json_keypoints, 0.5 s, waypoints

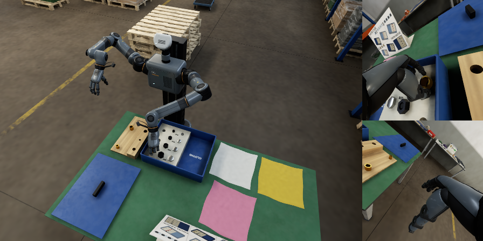R 429 -331 1060, 0 0 -100, 100 0 0, 96, tips 17 -13 122, 29 106 123, 6 107 125, -18 107 121. L 661 190 909, 0 0 -100, -85 -53 0, 25, tips 17 -18 123, 26 -74 125, 6 -44 73, -13 -41 65. Base. Camera 1229 587 1985, -61 -23 -76, -38 92 3
{"right": {"points": [429.1, -331.0, 1179.5, 371.1, -331.1, 1059.5, 487.1, -331.0, 1059.5], "thumb": [16.8, -12.7, 121.9], "index": [29.1, 106.0, 123.5], "middle": [5.6, 107.0, 124.6], "ring": [-18.0, 106.8, 121.1]}, "left": {"points": [660.9, 190.1, 1029.2, 642.3, 178.7, 909.2, 680.1, 202.1, 909.3], "thumb": [16.6, -18.1, 123.2], "index": [26.0, -74.1, 125.1], "middle": [5.6, -44.2, 73.3], "ring": [-13.2, -40.8, 65.3]}, "base": [0.0, 0.0, 0.000]}

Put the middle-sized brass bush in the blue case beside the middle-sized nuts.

{"right": {"points": [428.9, -330.8, 1179.6, 370.9, -331.0, 1059.6, 486.9, -330.9, 1059.7]}, "left": {"points": [661.2, 190.0, 1043.1, 642.5, 178.5, 923.0, 680.4, 202.1, 923.2], "thumb": [16.5, -18.3, 123.2], "index": [26.4, -73.6, 125.1], "middle": [5.6, -44.3, 74.0], "ring": [-13.2, -40.6, 66.8]}, "base": [-0.1, 0.0, 0.000]}
